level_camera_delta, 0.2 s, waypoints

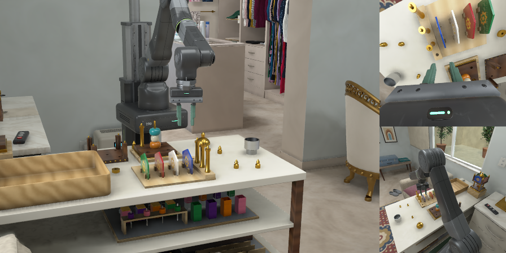R -13 404 1632, -1 100 1, -99 -1 -10, 34. Base. Camera 564, 0 25 97, 100 0 0

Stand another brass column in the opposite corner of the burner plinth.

R529511474499500499500 B500500500
